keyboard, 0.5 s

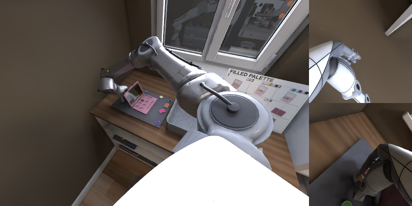R -218 621 593, 17 98 -5, 30 0 95, 8, tips 17 34 122, 18 68 123, 7 47 72, -11 45 65. L -581 151 -88, -34 23 91, 91 -18 38, 104, tips 9 10 133, 25 -112 135, 6 -113 135, -11 -113 131. Base. Head -44 48. Camera 1449, 0 75 66, 100 0 0

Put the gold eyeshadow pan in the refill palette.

R> a10 r74 w1 k1 e2 l2 x8 middle 0 1 -1 ring 0 0 -2
